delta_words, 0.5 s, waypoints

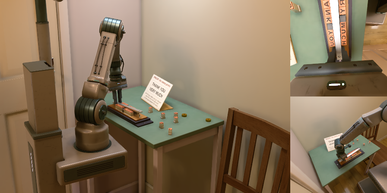R -151 793 2101, 6 100 -7, -80 1 -60, 17. Base. Camera 843, 0 34 94, 100 0 0

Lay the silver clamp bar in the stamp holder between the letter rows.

R right 1 down 9 near 2 tipaway 3 tipleft 2 close 17 B500500500
